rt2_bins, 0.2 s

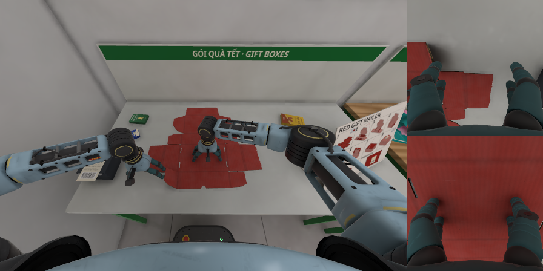R 464 -15 14, 0 0 -100, -2 100 0, 112, tips 19 -67 131, 19 67 132, -19 66 131, -19 -67 131. L 351 238 73, 0 -1 -100, -2 100 -1, 112, tips 19 66 131, 19 -63 132, -19 -63 132, -19 66 131. Base. Head 0 52. Camera 123 4 618, 62 0 -79, 0 -100 0

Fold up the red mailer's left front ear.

0 128 128 128 128 128 128 23 128 128 128 128 128 128 128 128 128 128 129 128 128 103 128 120 129 127 0 128 128 128 128 126 127 128 126 127 128 128 128 128 128 128 128 128
